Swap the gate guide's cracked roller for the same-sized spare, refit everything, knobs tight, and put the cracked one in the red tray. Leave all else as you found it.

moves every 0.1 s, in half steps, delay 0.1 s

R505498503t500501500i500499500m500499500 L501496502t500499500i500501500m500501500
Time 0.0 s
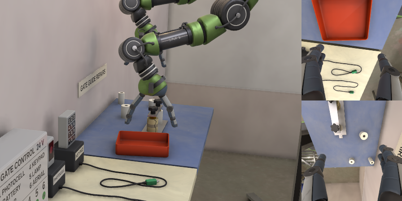C516 R506600738500600500401500515126t500425646i512574647m488574647e569519763 L512625631500600500599500485126t500575645i512426647m488426647e573540658

R505510503500502502500t500509500i500491500m500491500 L501488502499506506500t500491500i500509500m500509500
R505528503498508508500t500512500i500488500m500488500 L503474503495514511500t500488500i500512500m500512500
R505552503495514513500t500511499i500489499m500489499 L506462501492520519500t500489500i500511500m500511500
R507576504494518517500t500510499i500490499m500490499 L508454502489524522500t500489500i500511500m500511500
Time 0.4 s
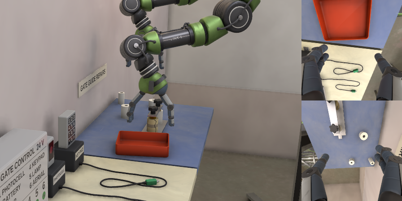C516 R506603738498600500402498517111t500435646i512563647m488563647e569519763 L512623631497600499598503481112t500565646i512436647m488436647e575542659

R507582504492520519500t500511500i500489500m500489500 L507460504490540518500t500489500i500511500m500511500
R508576502492518517500t500512500i500488500m500488500 L505474503488562509500t500489500i500511500m500511500
R506554501491534512500t500512500i500488500m500488500 L502490500487588501500t500489500i500511500m500511500
R502528500490560506500t500512500i500488500m500488500 L500498500484606496500t500489500i500511500m500511500
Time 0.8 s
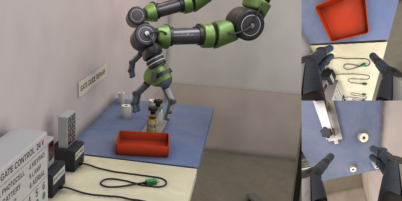C516 R506615738489599496404490528084t500449645i512550647m488550647e573525765 L512618631487599495590510457086t500552646i512449647m488449647e586548663

R502512500488590499500t500512500i500488500m500488500 L500498500485616494500t500489500i500511500m500511500
R501500502484610496500t500505500i500496500m500496500 L504498501483620494500t500494500i500505500m500505500
R503498503482622496500t500517498i500487499m500487499 L505496503483622494500t500490499i500508499m500508499
R506496501482626496500t500504500i500497500m500497500 L506498501483622494500t500497500i500504500m500504500
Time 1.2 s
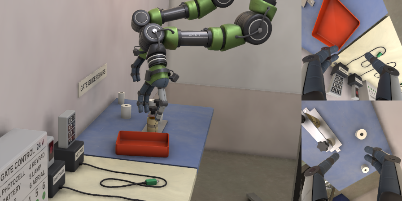C516 R505618738487599496429493570061t500460645i512539647m488539647e580533769 L512618631487599496545503411064t500541646i512460647m488460647e594552667

R506498501482624496500t500517497i500486498m500486498 L504498501483622494500t500490498i500508499m500508499
R504498501482616496500t500495501i500502501m500502501 L502498500482622496500t500478494i500517497m500517497
R506498508484592496500t500494501 L500498500482616496500t500501500i500500501m500500501
R512498517491562496500i500506501m500506501 L500498500484608496500i500495501m500495501
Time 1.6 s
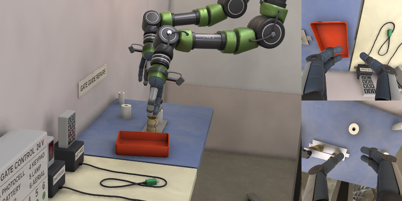C516 R506618738487599497490502599045t500469645i512531646m488531646e593543774 L512618631488599496478494403035t500524643i512473645m488473645e606555670

R527498541495540497500 L504498509486586497500
R542500565497536495500 L508498520492558498500
R557500589497540495500 L516496545497540497500
R566498604497546493500 L524498571497534495500
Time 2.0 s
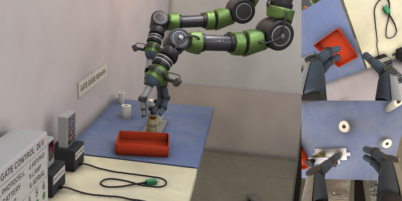C516 R510618745488599496517506598054t500464646i512535647m488535647e602549777 L512618633488599495436489424054t500536645i512465647m488465647e613557671

R570498611497548493500 L531496596497540493500
R570498613498550491500 L537498612498544491500
R570500613498550491500 L538498618500548490500
R570500611498550491500 L540500620500548490500
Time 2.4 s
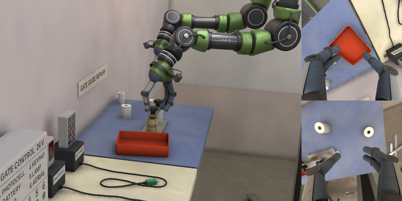C516 R521618763492600497543506590055t500464646i512535647m488535647e618554782 L517617648491600496421490440055t500536645i512465647m488465647e620558673

R570500611499550494500 L540500620502548490500
R570500611501550494500 L540500620502550490500
R570498613502550492500 L539498616502548490500
R570500613502550492500 L537500612504546493500
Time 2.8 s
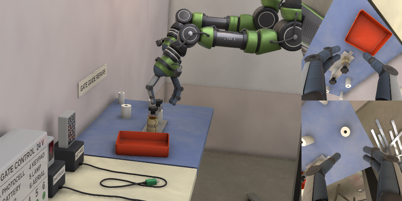C516 R532618781495600498567505574055t500464646i512535647m488535647e631557784 L523617668496600498407496464055t500536645i512465647m488465647e628558674

R569500609502550492500 L531498594504538493500
R566500604502548492500 L524500571503530495500
R556498587503540495500 L515498542503518497500
R542498565503530497500 L507500522
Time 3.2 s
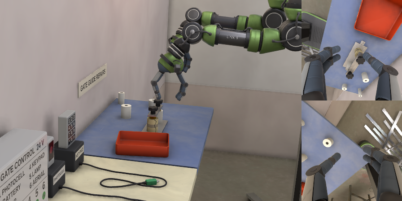C516 R543618799499600499585501552055t500464646i512535647m488535647e641558784 L528617683500600499401500485055t500536645i512465647m488465647e631557673

R528500539502518499500
R514500520
L502498499500500500500
hold
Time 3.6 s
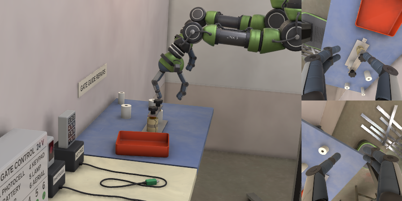C516 R547618806500600500590500543055t500464646i512535647m488535647e644558783 L529618685500600500401500487055t500536645i512465647m488465647e631557673

L502498499
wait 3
R502498499
L502498500
hold
hold
R502498500 L502498499
hold
hold
R502496500 L502498500
R502486499e498488500 L502488500e500488500
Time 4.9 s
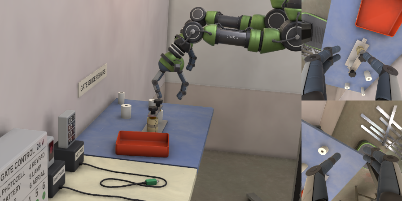C516 R548618806500600500590500543055t500464646i512535647m488535647e644558782 L529617684500600500401500487055t500536645i512465647m488465647e631557673

R502470499e498472500 L502470500e500472500
R502452499e498456500 L502452499e500456500
R502444500e498448501 L502444499e500448500
R502448500e498446501 L502448499e498446500
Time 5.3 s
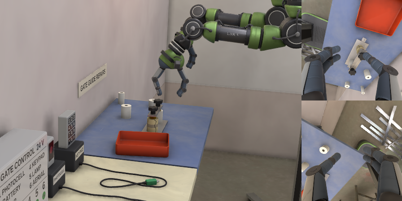C516 R548614806500600500590500543055t500464646i512535647m488535647e644554782 L529614684500600500401500487055t500536645i512465647m488465647e632554673

R502462500e498458501 L502462500e498458500
hold
hold
hold
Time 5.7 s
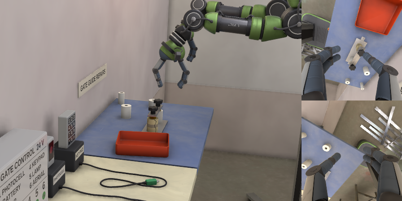C516 R548607806500600500590500543055t500464646i512535647m488535647e644547783 L529607684500600500401500487055t500536645i512465647m488465647e631547673

hold
B501503500
B505513498
B510528496
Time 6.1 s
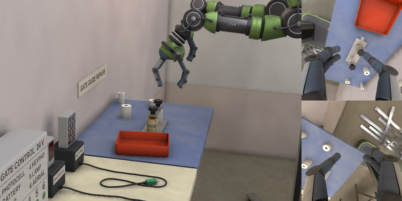C516 R547607805500600500590500543055t500464646i512535647m488535647e644547782 L529606684500600500401500487055t500536645i512465647m488465647e631547673

B515542493
B519552492
B521558492
B521558492
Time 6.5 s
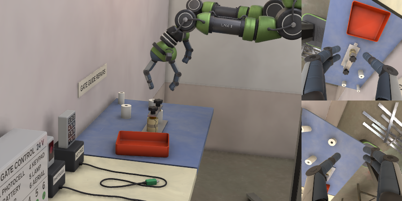C516 R540607791500600500591500541055t500464646i512535647m488535647e638547769 L519606670500600500401500489055t500536645i512465647m488465647e623547660

B519554492
B517545493
B512533495
B507518498
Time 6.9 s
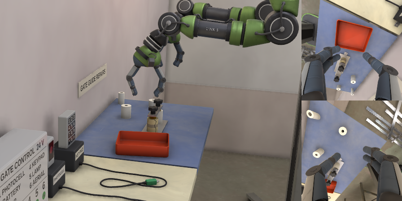C516 R530607772500600501592500539055t500464646i512535647m488535647e627547748 L506607652500600501400500491055t500536645i512465647m488465647e610547639

hold
hold
hold
hold
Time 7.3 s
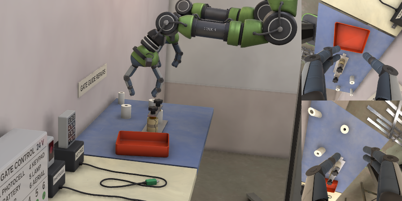C516 R529607772500600500592500539055t500464646i512535647m488535647e625547744 L505606651500600500400500491055t500536645i512465647m488465647e607547635

hold
hold
R499502484 B500500500
R499506473
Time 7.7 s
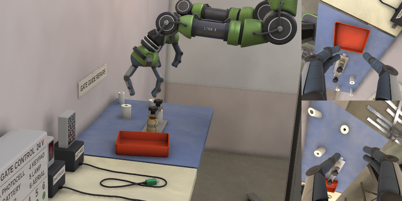C516 R529607771500600500592500539055t500464646i512535647m488535647e624547744 L505607651500600500400500491055t500536645i512465647m488465647e607547635

R496514446
R490522423
R483528397500498500500
R478532380
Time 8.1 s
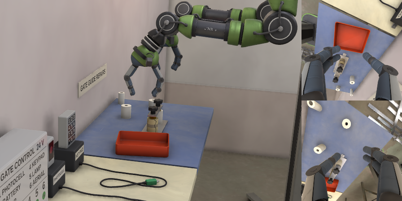C516 R528610762500600500592500539055t500464646i512535647m488535647e626547744 L505606651500600500400500491055t500536645i512465647m488465647e607547635

R478534372
R476536369500498502500
R478536370
R480536372498498502500
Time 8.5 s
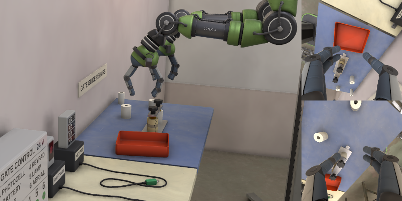C516 R524615742500600501592499540055t500464646i512535647m488535647e626547745 L505607651500600500400500491055t500536645i512465647m488465647e607547635

R482542381
R485548397498498500500
R491558429
R495562460
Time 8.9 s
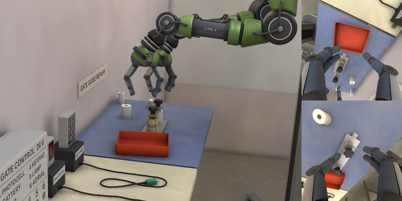C516 R520623723500600501591499541055t500464646i512535647m488535647e620547745 L505607651500600500400500491055t500536645i512465647m488465647e607547635

R501558484
R501544496500500502500
R502526500
hold
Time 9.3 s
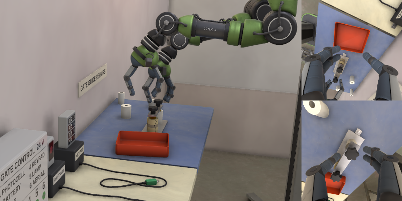C516 R520632720500600500591499541055t500464646i512535647m488535647e616547744 L505607651500600500400500491055t500536645i512465647m488465647e607547635

R502502500
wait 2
R502500500500498500500t500509500i500491500m500491500
R500500500t500512500i500488500m500488500
R500500500500496500500t500512500i500487500m500487500
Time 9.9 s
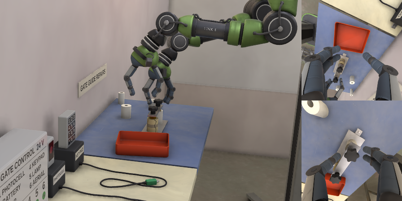C516 R520633720500600500591500541051t500465646i512534647m488534647e615547743 L505607651500600500400500491055t500536645i512465647m488465647e607547635

Rt500509500i500491500m500491500
Rt500509497i500493498m500493498
Rt500519492i500487495m500487495
Rt500528486i500480491m500479491
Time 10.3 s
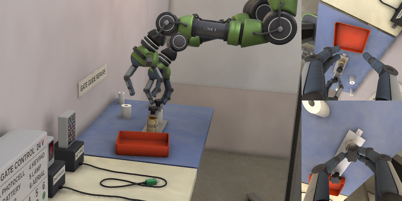C516 R519633720500600500590500543029t500476646i512522647m488522647e615547743 L505607651500600500400500491055t500536645i512465647m488465647e607547635

R504498503500494500500t500530485i500478491m500478491
R504496503500468500500t500530484i500477490m500477490
R506496503500436500500 L504498501
R504496503500408500500
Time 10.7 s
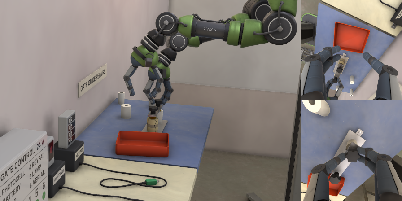C516 R519633719500600500588499547025t500478644i512520646m488520646e614547743 L505607651500600500400500491055t500536645i512465647m488465647e607547635

R504496503498384500500t500530485i500478491m500478491
R504496501498380502500
R504496501498412502500
R502496502498452502500
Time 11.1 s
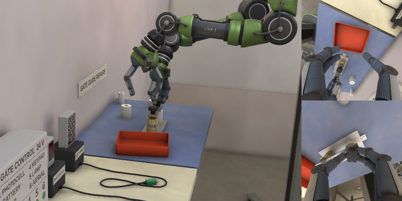C516 R520633719501600501549499587025t500478644i512520646m488520645e608546743 L505607651500600500400500491055t500536645i512465647m488465647e608547635

R502496502
hold
hold
R515496509t500527487i500480492m500480492
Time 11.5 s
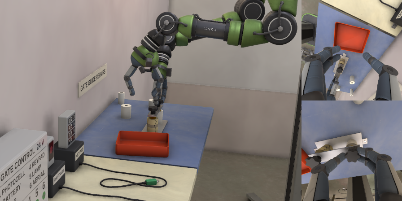C516 R520633719500600500530500595025t500478644i512520646m488520645e605545743 L505607651500600500400500491055t500536645i512465647m488465647e608547635

R526496515t500513495i500491497m500491497
R540498526t500499500i500501500m500501500
R550498534i500503500m500503500
R550498546t500502499i500505501m500507501
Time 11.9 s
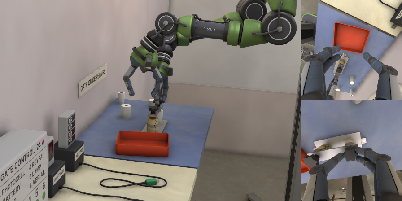C516 R522633721500600500530500595031t500470645i512519645m488518645e608546744 L505607651500600500400500491055t500536645i512465647m488465647e608547635

R532500555t500505499i500505501m500506501
R503500558i500504500
R478500553t500506498
R458498539t500505499
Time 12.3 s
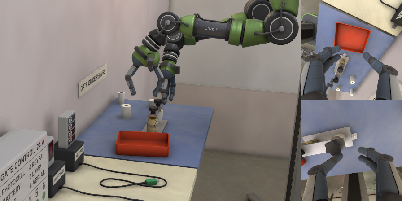C516 R528633728500600500530500596036t500471645i512524646m488524646e614546745 L506606651500600500400500491055t500536645i512465647m488465647e608547635

R445498520t500502499m500501500
R446498496
R456500473t500497501
R473498458t500495502
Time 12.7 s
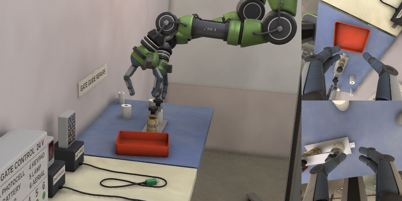C516 R520633732500600500530500595029t500479642i512525646m488525646e607546746 L505607651500600500400500491055t500536645i512465647m488465647e607547636

R491498449t500493502
R514500450t500491502
R533500455t500490502
R553500465t500489502
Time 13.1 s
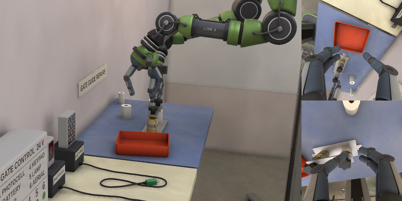C516 R516632725499600500531500595032t500476644i512525646m488525646e603545745 L505607651500600500400500491055t500536645i512465647m488465647e607547635

R566502486t500495501
R559502511t500501500
R545502531t500504500
R526502544t500506499
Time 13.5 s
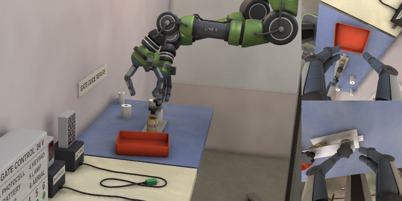C516 R525632723500600500530500595043t500465645i512525646m488525646e610546744 L506606650500600500400500491055t500536645i512465647m488465647e608547635

R507500550t500508499
R484500550t500509499
R461498543t500510498
R442496526t500507499
